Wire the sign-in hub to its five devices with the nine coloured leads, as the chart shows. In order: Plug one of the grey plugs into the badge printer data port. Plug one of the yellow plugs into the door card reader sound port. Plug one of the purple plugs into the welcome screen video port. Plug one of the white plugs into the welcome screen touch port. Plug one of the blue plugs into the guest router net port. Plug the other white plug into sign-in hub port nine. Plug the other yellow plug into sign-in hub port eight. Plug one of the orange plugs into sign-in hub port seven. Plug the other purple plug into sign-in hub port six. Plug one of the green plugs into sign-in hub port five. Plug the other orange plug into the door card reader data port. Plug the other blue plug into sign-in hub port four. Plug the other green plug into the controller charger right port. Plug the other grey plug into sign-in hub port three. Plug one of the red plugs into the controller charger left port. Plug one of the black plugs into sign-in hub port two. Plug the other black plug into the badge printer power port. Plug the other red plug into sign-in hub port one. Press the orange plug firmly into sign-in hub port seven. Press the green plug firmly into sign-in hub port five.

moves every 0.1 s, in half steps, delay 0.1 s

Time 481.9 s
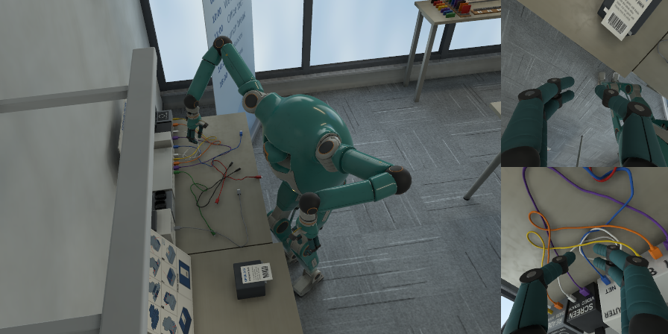C543 R415870690496600502447500415026t500478646i512521647m488521647e457761730 L534836497497600504438495579030t500524645i512477646m488477646e609771511

R530502426500536500500
R521502449500526500500
R511502474500514500500
hold
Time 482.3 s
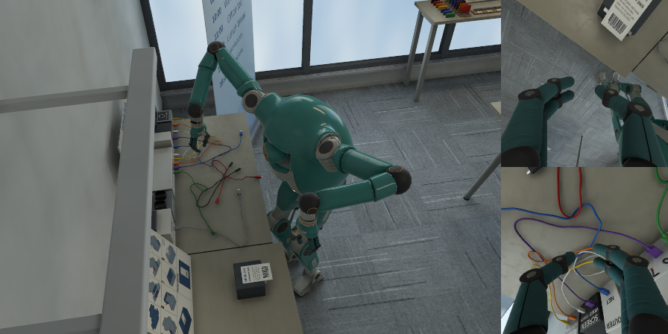C543 R421870675497600503428500430026t500478646i512521647m488521647e450767728 L534836497497600504438495579030t500524645i512477646m488477646e609771511

hold
hold
B500501497
B499501487
B498502474
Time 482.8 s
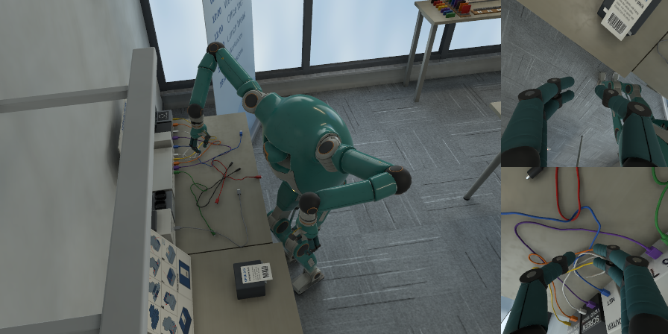C543 R421870675497600503427500431026t500478646i512521647m488521647e449767728 L534836497497600504439495579030t500524645i512477646m488477646e609771511

B497503460
B496505448
B496506439
B495506432
